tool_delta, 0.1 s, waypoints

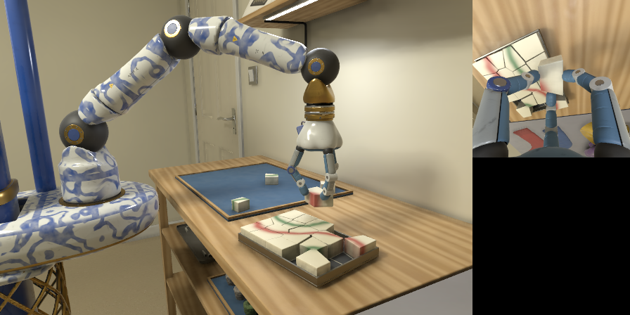R 166 212 675, -1 100 0, 95 0 -30, 38, tips 0 -28 146, 24 13 146, -22 12 146. Base. Camera 310, -1 19 98, 100 4 0

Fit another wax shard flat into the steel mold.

R439551510499500464486t500505498i493493497m505498499 B501500500
